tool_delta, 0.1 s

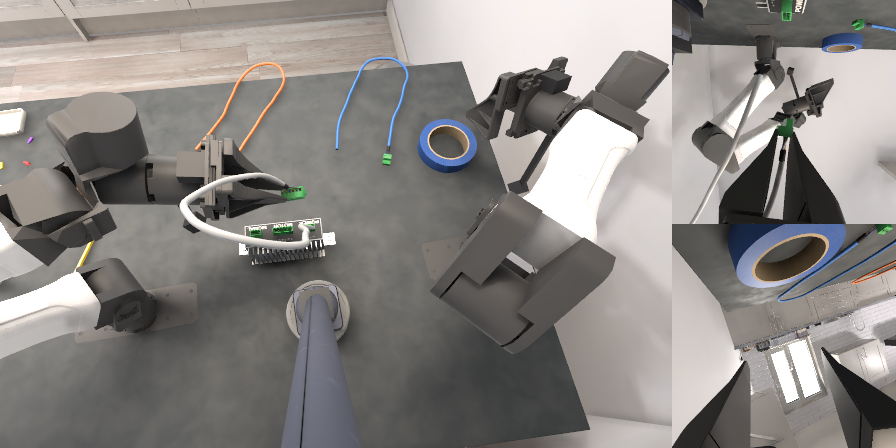R 264 499 428, -44 38 82, -90 -12 -42, 75. L -78 433 230, 97 23 11, -7 -17 98, 14. Camera 621, 0 92 40, 100 0 0

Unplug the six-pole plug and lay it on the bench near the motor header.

L500500500500500500495
